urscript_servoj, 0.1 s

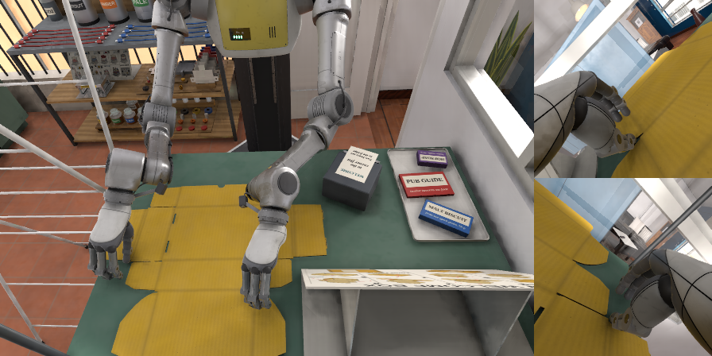R joints 37 17 -12 78 -4 -62 29, 825 -296 23, 30 -12 -95, 94 -12 31, 30, tips 15 29 133, 25 75 135, 6 75 135, -11 75 131. L joints 52 8 -36 54 -5 -37 39, 893 32 26, 49 1 -87, -84 28 -46, 29, tips 15 -30 134, 25 -75 135, 7 -75 135, -11 -75 131. Torso joints 633. Base. Camera 1158 104 690, -66 -7 -75, -3 100 -7
servoj([0.6541, 0.2957, -0.2130, 1.3627, -0.0656, -1.0810, 0.4981]) # right
rq_move(181) # right
set_thumb([0.015, 0.029, 0.133]) # right
set_index([0.025, 0.075, 0.135]) # right
set_middle([0.006, 0.075, 0.135]) # right
set_ring([-0.011, 0.075, 0.131]) # right
servoj([0.9158, 0.1411, -0.6330, 0.9500, -0.0911, -0.6538, 0.6833]) # left
rq_move(184) # left
set_thumb([0.015, -0.030, 0.134]) # left
set_index([0.025, -0.075, 0.135]) # left
set_middle([0.007, -0.075, 0.135]) # left
set_ring([-0.011, -0.075, 0.131]) # left
set_torso([0.633])
set_base([0.000, 0.000, 0.0000])

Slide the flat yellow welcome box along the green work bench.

servoj([0.6199, 0.2918, -0.2115, 1.4176, -0.1138, -1.1421, 0.5171]) # right
rq_move(163) # right
set_thumb([0.014, 0.021, 0.135]) # right
set_index([0.025, 0.074, 0.136]) # right
servoj([0.8630, 0.1438, -0.6325, 1.0527, -0.1190, -0.7157, 0.6862]) # left
rq_move(163) # left
set_thumb([0.014, -0.021, 0.135]) # left
set_middle([0.007, -0.074, 0.135]) # left
set_base([0.000, 0.000, -0.0002])
